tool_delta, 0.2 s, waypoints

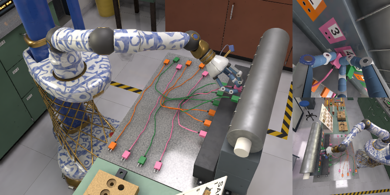R 304 787 779, 70 57 -43, -18 -43 -88, 15, tips 0 -21 144, 2 2 137, -18 14 145. Base. Camera 1754, -4 73 68, 100 6 0

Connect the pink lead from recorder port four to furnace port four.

R492498490504502499502t500497501i506504505m500498501 B500500500
